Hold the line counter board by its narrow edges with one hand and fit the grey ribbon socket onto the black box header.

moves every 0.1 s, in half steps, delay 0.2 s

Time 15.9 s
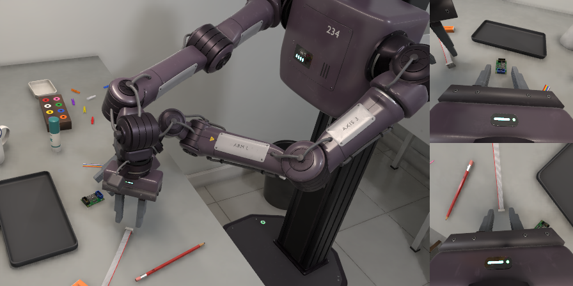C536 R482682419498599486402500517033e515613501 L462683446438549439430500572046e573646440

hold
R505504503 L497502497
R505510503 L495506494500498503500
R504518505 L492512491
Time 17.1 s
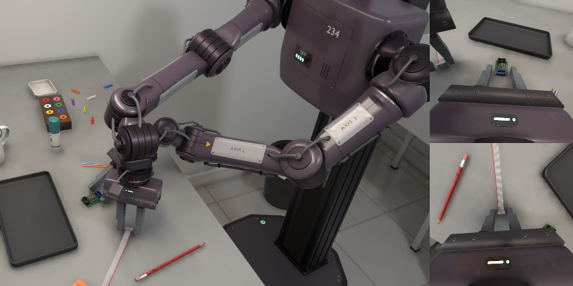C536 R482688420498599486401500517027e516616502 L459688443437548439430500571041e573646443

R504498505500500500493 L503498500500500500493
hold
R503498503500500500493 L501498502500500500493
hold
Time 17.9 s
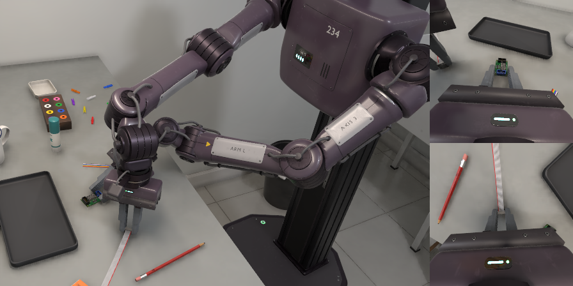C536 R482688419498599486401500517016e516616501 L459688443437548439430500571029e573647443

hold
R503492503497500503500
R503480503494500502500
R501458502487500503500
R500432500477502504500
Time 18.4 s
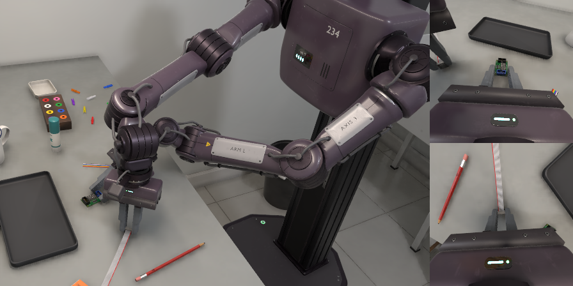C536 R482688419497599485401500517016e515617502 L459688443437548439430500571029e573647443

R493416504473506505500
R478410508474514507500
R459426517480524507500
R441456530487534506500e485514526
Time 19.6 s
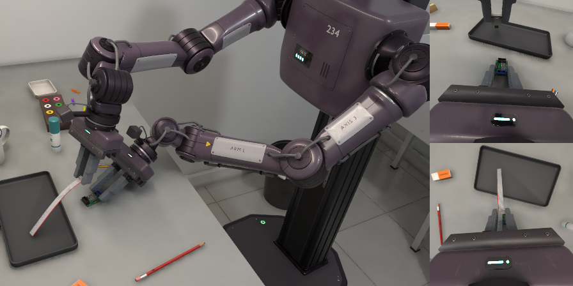C536 R454669434477594476427499568016e505624517 L459688443437548439430500571029e573646443

R512536511
R508520503
R506506500
hold
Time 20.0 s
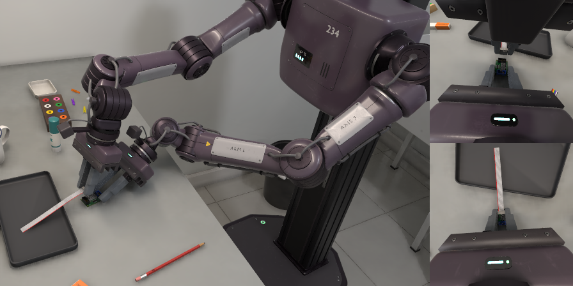C536 R454681439478595478430500572016e505631522 L459688443437548439430500571029e573646443

R504498502
hold
hold
hold
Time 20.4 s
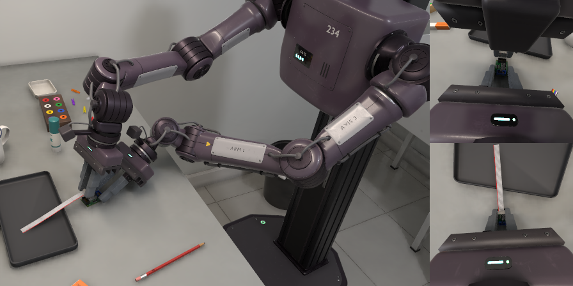C536 R454682439478595478430500572016e505632522 L459688443437548439430500571029e573646443

hold
hold
hold
hold
R503498497
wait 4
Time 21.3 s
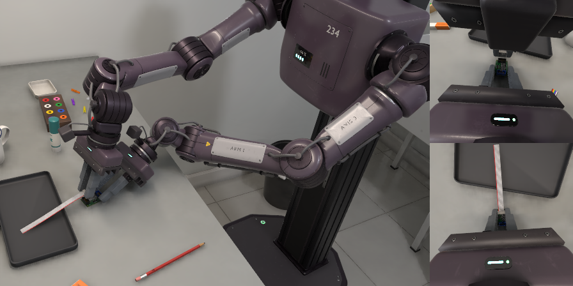C536 R454682438478595478430500572016e505632522 L459688443437548439430500571029e573646443

R503502500500502500500
R503504500502502499500
R503506500
R503504500
R504504502
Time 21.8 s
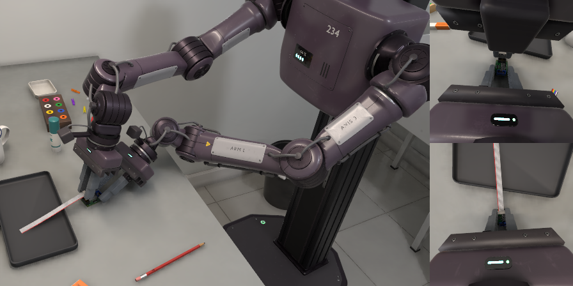C536 R454683438478595479431500572016e506631521 L459688443437548439430500571029e573646443

R504504502
R504504502
R503506500
R501506502
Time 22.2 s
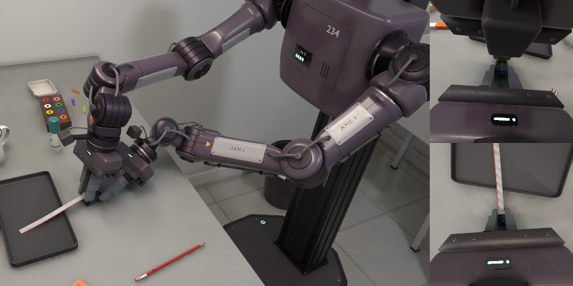C536 R454685438478595479431500572016e506632521 L459688443437548439430500571029e573646443

R503510503
R503516503
R503520503
R503524503
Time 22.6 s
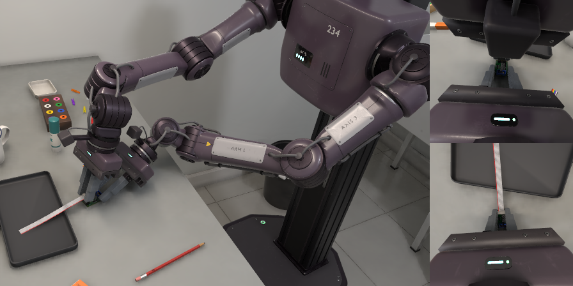C536 R454685438478595478431500572016e506632522 L459688443437548439430500572029e573646443

R503528503
R504532505
R504532505
R500500500500500500500 L500500500500500500500
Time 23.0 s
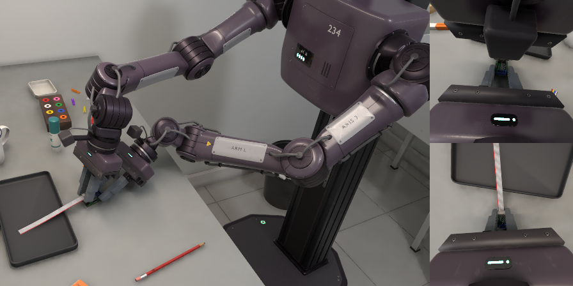C536 R454685438477595478431500572016e505632522 L459688443437548439430500572029e573646443

hold
L502500499
R504500502
hold
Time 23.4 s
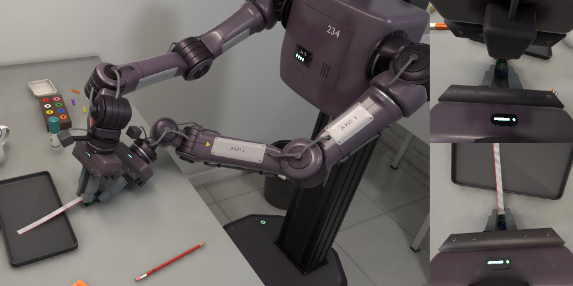C536 R454685437477595477431500572016e505632522 L459688443437548439430500572029e573646443

hold
R504496502
R504490502
R504486505502500499500
R505484509
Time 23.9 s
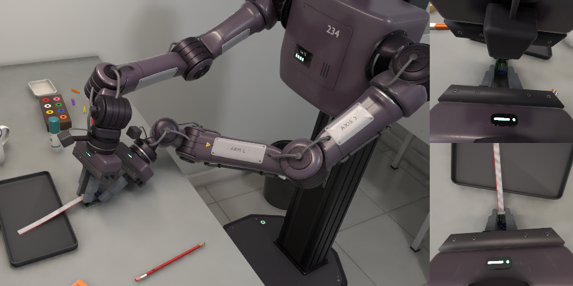C536 R454685437477595478431500572016e505632522 L459688443437548439430500572029e573646443

R505488506
R503492503
R503494500
hold
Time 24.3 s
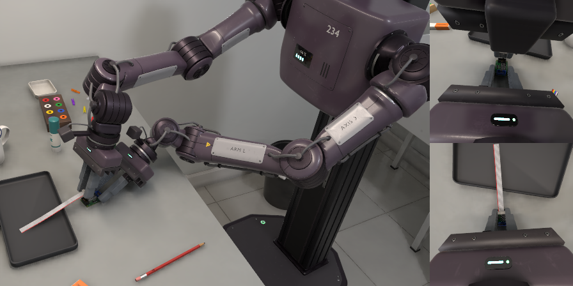C536 R454683438477595478431500572016e505631522 L459688443437548439430500572029e573646443

hold
R504498502
hold
hold
hold
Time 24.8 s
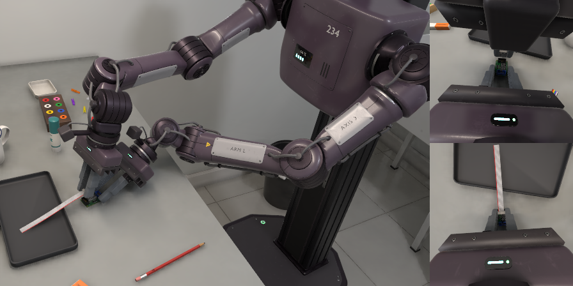C536 R454682438477595478431500572016e505631522 L459688443437548439430500572029e573646443

R503504500
R503508500
R503508500
R504506502
R504504502
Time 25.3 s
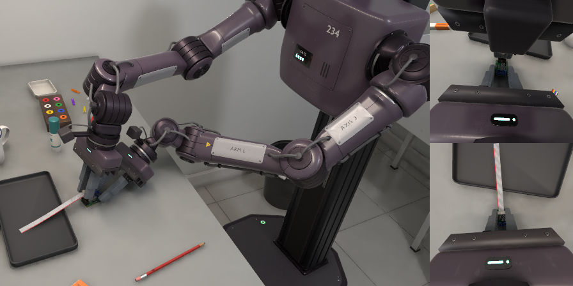C536 R454684438477595478431500572016e505632522 L459688443437548439430500572029e573646443

R503502500
hold
hold
hold
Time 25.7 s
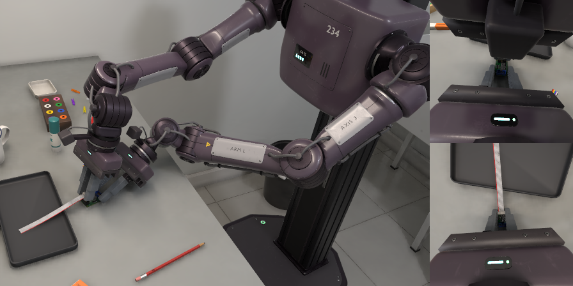C536 R454685438477595478431500572016e505632522 L459688443437548439430500572029e573646443

hold
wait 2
R504502502
hold
R503504503
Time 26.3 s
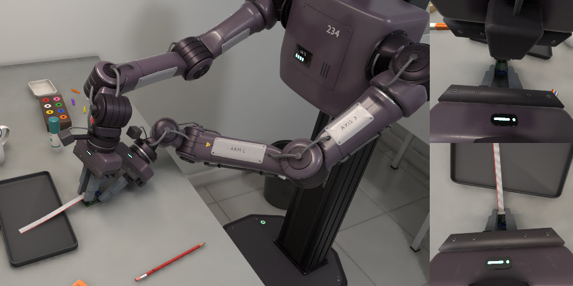C536 R454685438477595478431500572016e505632522 L459688443437548439430500572029e573646443

R501506502
R503506503
R504506502
hold
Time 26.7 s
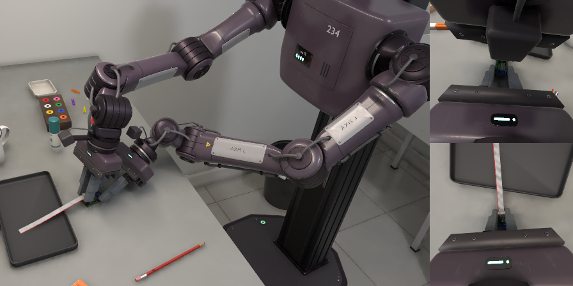C536 R454686438477595478431500572016e505632522 L459688443437548439430500572029e573646443

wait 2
R503508503
hold
R504506502
R505506503
hold
R504508502
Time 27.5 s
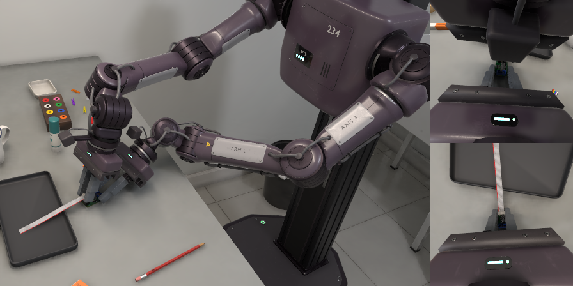C536 R454686438477595478431500572016e505632523 L459688443437548439430500572029e573646443

R506508500
R504506499
R503506500
R501506502
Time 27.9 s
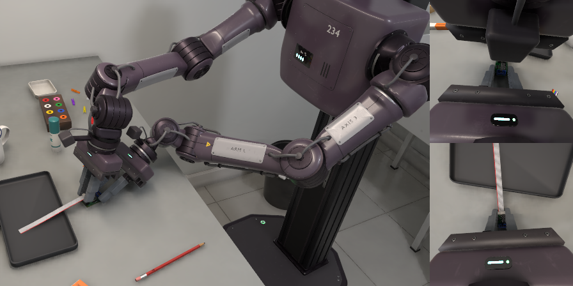C536 R454686438477595478431500572016e505632523 L459688443437548439430500572029e573646443

hold
hold
R501506504
R500506506
R502506506
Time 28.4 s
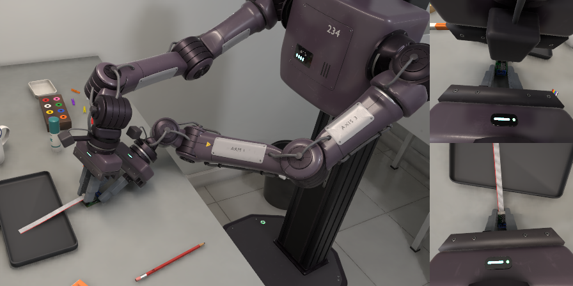C536 R454686438477595478431500572016e505632522 L459688443437548439430500572029e573646443

hold
R505508506
R507508508
R508506506 L502498499
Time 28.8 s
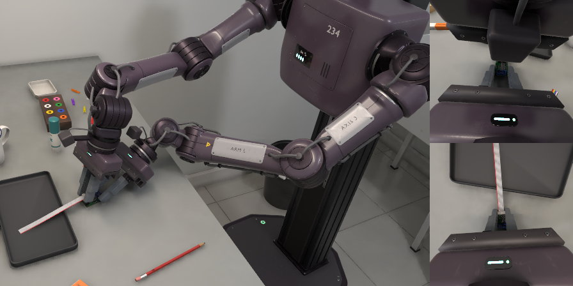C536 R454686438477595477431501572016e505632523 L459688443437548439430500572029e573646443

R508508503
R506508500
R507508499
R507508496
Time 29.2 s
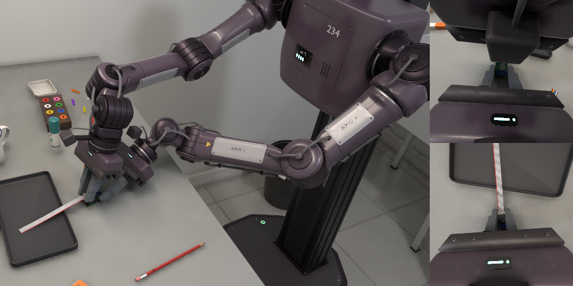C536 R454686438476595477431500572016e505633523 L459688443437548439430500572029e573646443

R506506495
R505506496 L500498500
R504506502
hold
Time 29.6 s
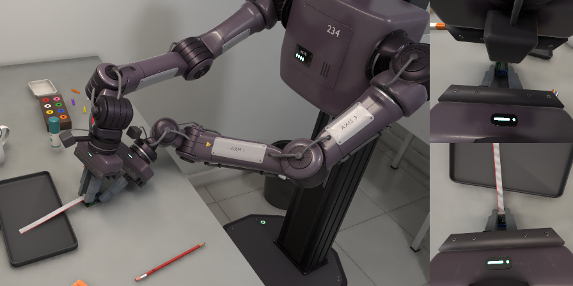C536 R454686438477595478431500572016e505632522 L459688443437548439430500571029e573646443

R504506502502502499500
L501498502
hold
R503508500
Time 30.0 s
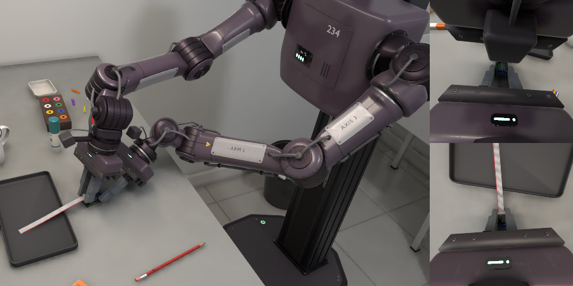C536 R454686438477595479431499573016e505632522 L459688443438548438430500571029e573646443

R502508499
R499506498
R498506501
R498506501
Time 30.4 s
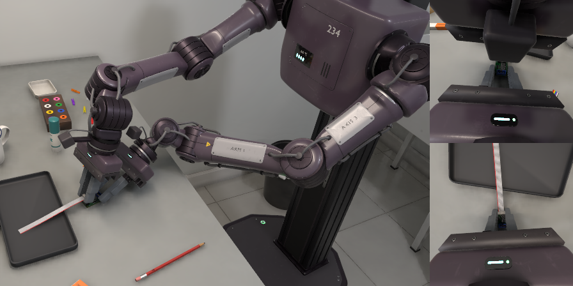C536 R454686438477595479431500573016e505631522 L459688442437548439430500571029e573646443

R496506501
R495506504
R497504505
R498504507
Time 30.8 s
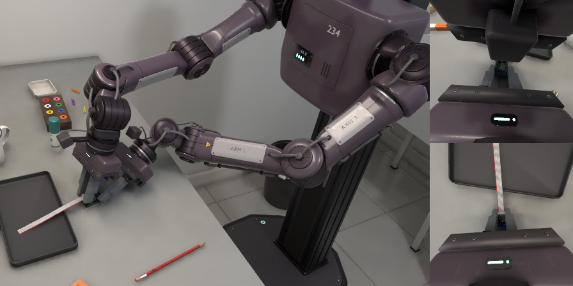C536 R454686438478595479431500573016e505631521 L459688442437548439430500572029e573646443

R498506510
hold
R501506510
R502506511
